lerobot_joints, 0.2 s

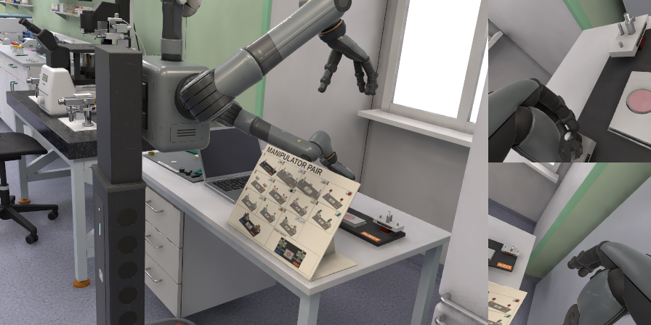R joints 109 142 -75 112 -73 89 -172, 336 -447 532, 0 0 -100, 98 -19 0, 96, tips 17 -13 122, 29 106 123, 6 107 125, -18 107 121. L joints 62 7 -72 53 36 -47 47, 679 -107 67, 1 1 -100, -92 40 0, 12, tips 16 -33 123, 25 -60 124, 6 -62 123, -14 -43 56. Torso joints 679. Base. Camera -471 -1392 715, 47 83 -31, 88 -47 7
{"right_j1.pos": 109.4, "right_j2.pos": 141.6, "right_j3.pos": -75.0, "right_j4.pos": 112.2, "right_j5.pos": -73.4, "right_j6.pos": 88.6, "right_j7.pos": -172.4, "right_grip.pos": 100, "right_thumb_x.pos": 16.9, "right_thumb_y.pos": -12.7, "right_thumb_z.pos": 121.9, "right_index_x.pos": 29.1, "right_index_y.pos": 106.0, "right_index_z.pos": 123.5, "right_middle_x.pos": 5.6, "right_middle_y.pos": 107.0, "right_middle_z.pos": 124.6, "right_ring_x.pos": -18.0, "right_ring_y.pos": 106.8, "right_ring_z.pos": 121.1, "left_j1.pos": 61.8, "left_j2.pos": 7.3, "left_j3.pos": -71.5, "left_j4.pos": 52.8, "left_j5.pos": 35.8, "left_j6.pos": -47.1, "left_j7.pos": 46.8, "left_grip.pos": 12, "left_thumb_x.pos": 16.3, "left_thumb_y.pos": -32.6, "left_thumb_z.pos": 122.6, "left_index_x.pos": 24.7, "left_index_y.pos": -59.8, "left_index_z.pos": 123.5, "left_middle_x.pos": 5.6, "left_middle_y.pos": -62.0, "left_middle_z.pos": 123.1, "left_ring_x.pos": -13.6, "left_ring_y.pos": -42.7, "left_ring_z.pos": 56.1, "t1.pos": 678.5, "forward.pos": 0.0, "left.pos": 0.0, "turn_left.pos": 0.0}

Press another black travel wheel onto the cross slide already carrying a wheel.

{"right_j1.pos": 109.4, "right_j2.pos": 141.4, "right_j3.pos": -75.1, "right_j4.pos": 112.0, "right_j5.pos": -73.5, "right_j6.pos": 88.5, "right_j7.pos": -172.4, "right_grip.pos": 100, "right_thumb_x.pos": 16.8, "right_thumb_y.pos": -12.7, "right_thumb_z.pos": 121.9, "right_index_x.pos": 29.1, "right_index_y.pos": 105.9, "right_index_z.pos": 123.5, "right_middle_x.pos": 5.6, "right_middle_y.pos": 107.0, "right_middle_z.pos": 124.6, "right_ring_x.pos": -18.0, "right_ring_y.pos": 106.8, "right_ring_z.pos": 121.1, "left_j1.pos": 61.7, "left_j2.pos": 6.8, "left_j3.pos": -71.7, "left_j4.pos": 52.0, "left_j5.pos": 36.0, "left_j6.pos": -46.6, "left_j7.pos": 46.6, "left_grip.pos": 0, "left_thumb_x.pos": 19.9, "left_thumb_y.pos": -60.4, "left_thumb_z.pos": 110.7, "left_index_x.pos": 23.8, "left_index_y.pos": -46.8, "left_index_z.pos": 118.8, "left_middle_x.pos": 5.6, "left_middle_y.pos": -48.0, "left_middle_z.pos": 116.3, "left_ring_x.pos": -13.4, "left_ring_y.pos": -42.4, "left_ring_z.pos": 56.5, "t1.pos": 678.3, "forward.pos": 0.0, "left.pos": 0.0, "turn_left.pos": 0.0}
